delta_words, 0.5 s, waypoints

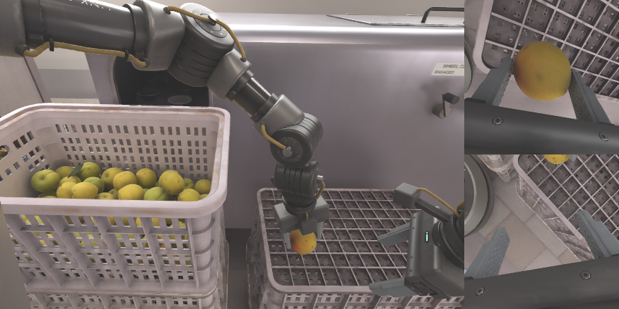R 266 377 241, -25 90 35, 51 -19 84, 83. L 180 490 378, 23 97 5, 95 -24 18, 66. Camera 1214, 1 55 84, 100 -2 0

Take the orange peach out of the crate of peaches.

R away 1 ccw 1 tipright 1 L left 2 down 14 away 1 tipaway 0 close 2
